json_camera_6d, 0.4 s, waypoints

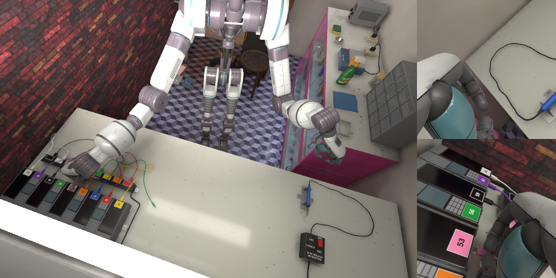R -663 208 1053, -15 57 81, -91 -40 12, 0, tips 25 43 132, 28 70 136, 9 56 79. L 567 98 1018, -4 50 87, -84 -48 24, 3, tips 24 -41 133, 27 -75 135, 9 -55 93. Base. Camera 1102, 5 -50 -86
{"right": {"position": [-0.663, 0.208, 1.053], "rotation": [-0.391, 0.720, -0.574, -0.909, -0.401, 0.118], "gripper": 0.000, "thumb": [0.025, 0.043, 0.132], "index": [0.028, 0.070, 0.136], "middle": [0.009, 0.056, 0.079]}, "left": {"position": [0.567, 0.098, 1.018], "rotation": [-0.535, 0.721, -0.440, -0.844, -0.480, 0.240], "gripper": 0.003, "thumb": [0.024, -0.041, 0.133], "index": [0.027, -0.075, 0.135], "middle": [0.009, -0.055, 0.093]}, "base": [0.000, 0.000, 0.000]}

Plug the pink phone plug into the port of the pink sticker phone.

{"right": {"position": [-0.664, 0.212, 1.050], "rotation": [-0.386, 0.717, -0.580, -0.911, -0.394, 0.120], "gripper": 0.000, "thumb": [0.027, 0.054, 0.127], "index": [0.030, 0.059, 0.129], "middle": [0.009, 0.056, 0.079]}, "left": {"position": [0.567, 0.098, 1.018], "rotation": [-0.535, 0.721, -0.441, -0.844, -0.479, 0.240], "gripper": 0.003, "thumb": [0.024, -0.042, 0.134], "index": [0.027, -0.075, 0.136], "middle": [0.009, -0.055, 0.094]}, "base": [0.000, 0.000, 0.000]}
